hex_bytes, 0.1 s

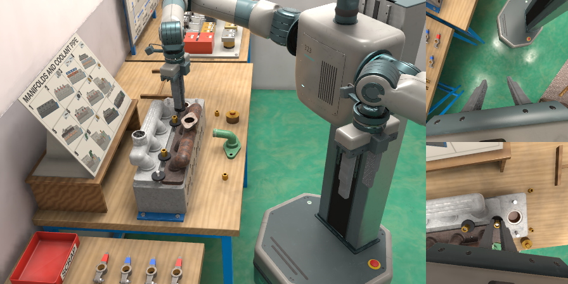R -153 816 1319, 1 100 0, 39 0 92, 17. L 286 681 726, 0 100 0, 88 0 47, 58. Base. Camera 970, -3 60 80, 100 4 0

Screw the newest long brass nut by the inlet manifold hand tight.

8007FF8007E67FCAC3FF58008008008008008008CA800800800
